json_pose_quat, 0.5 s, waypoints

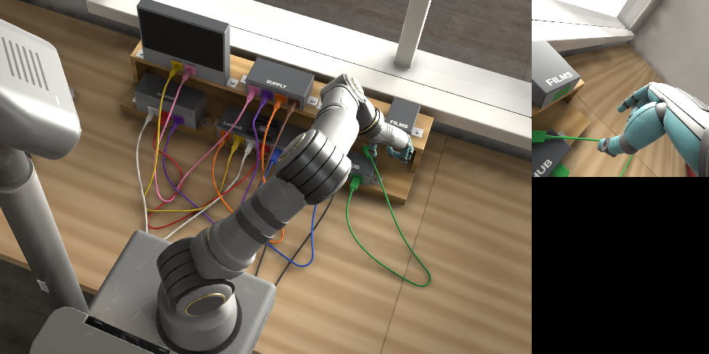R 524 -199 951, 9 -4 -100, 14 -99 5, 33, tips 13 8 104, 13 70 105, 5 37 62. Base. Camera -395 -268 2160, 53 19 -83, 39 -92 4
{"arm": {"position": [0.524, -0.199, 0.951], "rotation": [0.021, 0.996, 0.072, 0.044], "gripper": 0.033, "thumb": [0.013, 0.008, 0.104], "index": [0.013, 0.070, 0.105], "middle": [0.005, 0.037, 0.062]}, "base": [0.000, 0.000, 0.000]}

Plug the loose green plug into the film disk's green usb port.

{"arm": {"position": [0.529, -0.202, 0.926], "rotation": [-0.012, 0.940, 0.337, 0.048], "gripper": 0.013, "thumb": [0.013, 0.022, 0.105], "index": [0.013, 0.055, 0.105], "middle": [0.005, 0.036, 0.063]}, "base": [0.000, -0.001, 0.000]}
